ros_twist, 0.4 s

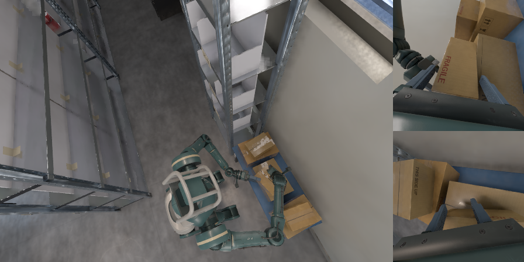R 572 3 208, 26 43 -87, 45 -85 -29, 56. L 443 -22 174, 77 -64 1, 1 0 -100, 105. Base. Camera 214 -133 1619, -2 41 -91, 92 -35 -19

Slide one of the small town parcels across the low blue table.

right_twist: {linear: {x: -0.055, y: 0.000, z: 0.003}, angular: {x: 0.01, y: -0.01, z: 0.30}}
right_gripper: {position: 0.056}
left_twist: {linear: {x: 0.000, y: 0.000, z: 0.000}, angular: {x: 0.00, y: 0.00, z: 0.00}}
left_gripper: {position: 0.105}
cmd_vel: {linear: {x: 0.000, y: 0.000}, angular: {z: 0.000}}
